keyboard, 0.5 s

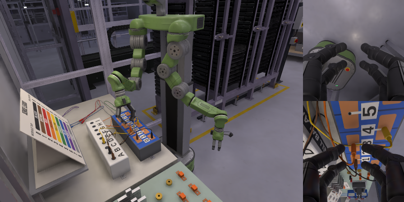R -178 609 871, 21 91 -37, 87 0 49, 28, tips 18 -22 147, 18 22 147, -18 22 147, -18 -22 146. L 402 917 938, 1 100 0, -36 0 -93, 24, tips 18 20 146, 18 -20 147, -18 -20 147, -18 20 147. Base. Camera 1586, -3 49 87, 100 6 0

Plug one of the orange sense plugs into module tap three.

R> d9 f38 s15 L> x1
